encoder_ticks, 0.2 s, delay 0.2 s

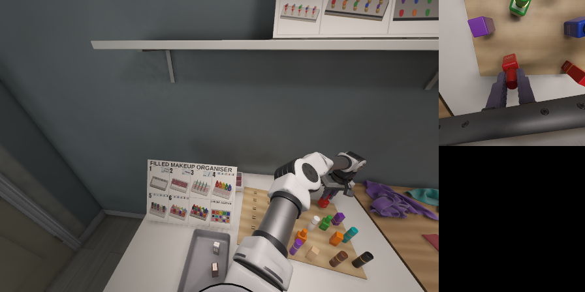R joints 24 97 121 44 62 75 114, 751 -466 106, 1 1 -100, -6 100 1, 17. Torso joints 683. Base. Camera 258 9 712, 82 8 -57, 10 -99 0
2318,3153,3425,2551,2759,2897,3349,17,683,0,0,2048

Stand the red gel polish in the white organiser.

2287,3244,3394,2586,2730,2969,3350,0,683,0,0,2048
